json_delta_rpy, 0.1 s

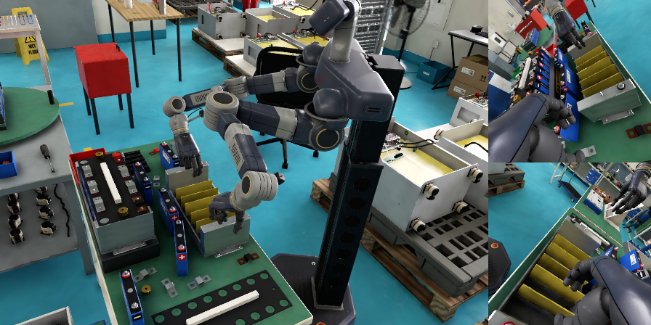R 493 48 141, -5 0 -100, -51 86 3, 42, tips 15 18 124, 24 75 125, 6 75 125, -10 40 66, -21 39 60. L 333 409 217, 0 0 -100, -71 71 0, 40, tips 15 -19 124, 24 -74 126, 6 -74 125, -10 -40 66, -21 -39 59. Base. Camera 290 1222 962, 1 -83 -55, -100 -5 6

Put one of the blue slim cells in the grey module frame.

{"right": {"position": {"x": 5.0, "y": -16.9, "z": 8.1}, "rotation": {"roll": -0.1, "pitch": 0.0, "yaw": -6.9}, "grip": 0.43}}
